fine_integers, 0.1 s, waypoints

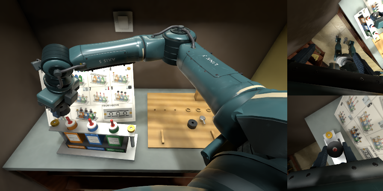R 516 -1 211, 33 24 -91, 61 -79 2, 42. L 331 254 542, 0 0 -100, 0 -100 0, 110. Base. Head -35 41. Camera 98 -48 547, 61 -43 -66, -58 -82 0
51621,-129,21065,-28002,-9671,-6025,4199,33113,25359,54196,-31414,-9,-4,11000,0,0,0,-6136,7212

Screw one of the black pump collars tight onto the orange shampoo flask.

51960,759,20341,-27756,-9860,-6132,3286,33116,25324,54131,-31418,-10,-1,11000,-22,4,1,-6113,7200
